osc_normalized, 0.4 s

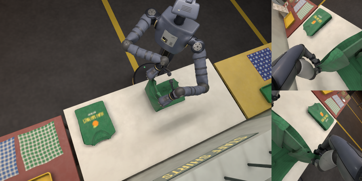R 429 77 306, -14 5 -99, 93 -33 -15, 1, tips 15 30 124, 21 46 124, 3 47 125, -13 47 122, -28 49 109. L 539 256 306, -13 9 -99, -82 56 16, 0, tips 14 -35 124, 21 -48 125, 8 -49 125, -13 -47 122, -27 -49 109. Base. Camera 1067 207 1584, -34 -13 -93, -59 80 11

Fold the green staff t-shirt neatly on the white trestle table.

[0.000, 0.000, 0.000, 0.000, 0.000, 0.000, 1.00, 0.000, 0.000, 0.000, 0.000, 0.000, 0.000, 0.000, 0.000, 0.000, 0.000, 0.000, 0.000, 0.000, 0.000, 0.000, 0.000, 0.000, 0.000, 0.000, 0.000, 0.000, 1.00, 0.000, 0.000, 0.000, 0.000, 0.000, 0.000, 0.000, 0.000, 0.000, 0.000, 0.000, 0.000, 0.000, 0.000, 0.000, 0.000, 0.000, 0.000]
